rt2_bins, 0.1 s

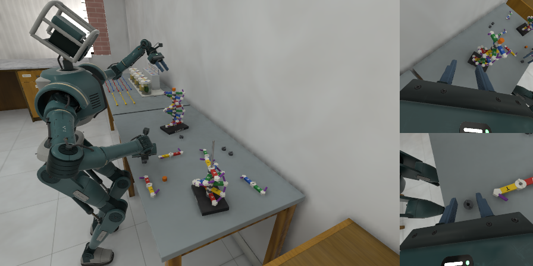R 337 -171 830, -8 72 -69, 99 11 0, 44. L 479 413 1131, 55 -46 -70, -64 -77 0, 44. Base. Camera 412 -1098 1429, 19 87 -46, 98 -20 4

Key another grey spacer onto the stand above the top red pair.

0 127 128 121 128 128 128 153 128 128 128 128 128 128 152 128 128 128
